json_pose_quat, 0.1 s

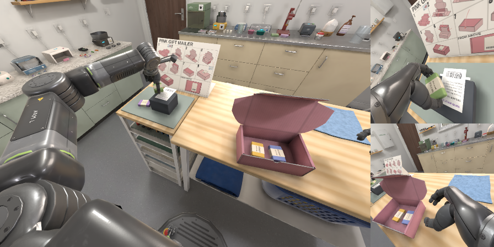R 521 -379 1011, -13 78 -61, 99 17 0, 42, tips 15 18 124, 24 75 126, 6 75 125, -10 40 66, -21 39 60. L 597 430 978, 0 1 -100, -76 -65 -1, 67, tips 15 -5 124, 24 -87 126, 6 -87 125, -10 -43 56, -22 -41 51. Base. Head 24 44. Camera 98 33 1354, 61 29 -74, 41 -91 -3
{"right": {"position": [0.521, -0.379, 1.011], "rotation": [0.336, -0.578, -0.687, -0.284], "gripper": 0.042, "thumb": [0.015, 0.018, 0.124], "index": [0.024, 0.075, 0.126], "middle": [0.006, 0.075, 0.125], "ring": [-0.010, 0.040, 0.066], "little": [-0.021, 0.039, 0.060]}, "left": {"position": [0.597, 0.430, 0.978], "rotation": [0.004, -0.909, 0.418, 0.000], "gripper": 0.067, "thumb": [0.015, -0.005, 0.124], "index": [0.024, -0.087, 0.126], "middle": [0.006, -0.087, 0.125], "ring": [-0.010, -0.043, 0.056], "little": [-0.022, -0.041, 0.051]}, "base": [0.000, 0.000, 0.000], "head": [0.420, 0.769]}

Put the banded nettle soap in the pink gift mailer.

{"right": {"position": [0.521, -0.379, 1.012], "gripper": 0.043, "index": [0.024, 0.076, 0.126], "middle": [0.006, 0.076, 0.125], "ring": [-0.010, 0.040, 0.067], "little": [-0.021, 0.040, 0.059]}, "left": {"position": [0.572, 0.371, 0.978], "rotation": [-0.002, -0.893, 0.449, 0.000], "gripper": 0.051, "thumb": [0.016, -0.029, 0.123], "index": [0.023, -0.077, 0.126], "middle": [0.006, -0.074, 0.123], "little": [-0.021, -0.041, 0.051]}}
